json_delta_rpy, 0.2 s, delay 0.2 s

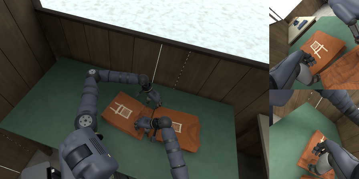R 370 173 128, -1 0 -100, -66 75 0, 36, tips 15 22 124, 21 72 125, 4 72 125, -13 72 121, -28 75 109. L 511 320 128, 0 0 -100, -66 75 0, 36, tips 15 -21 124, 21 -72 125, 4 -72 125, -12 -73 122, -28 -75 109. Base. Camera 125 -154 1078, 27 54 -80, 93 -35 7

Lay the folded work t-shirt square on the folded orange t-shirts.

{"right": {"position": {"x": -4.7, "y": 9.6, "z": 0.6}, "rotation": {"roll": -0.1, "pitch": 0.1, "yaw": 1.3}}, "left": {"position": {"x": -8.3, "y": 12.4, "z": -0.1}, "rotation": {"roll": 0.4, "pitch": 0.2, "yaw": 1.3}}, "base": {"forward": 0.0, "left": 0.0, "turn_left": -1.4}}
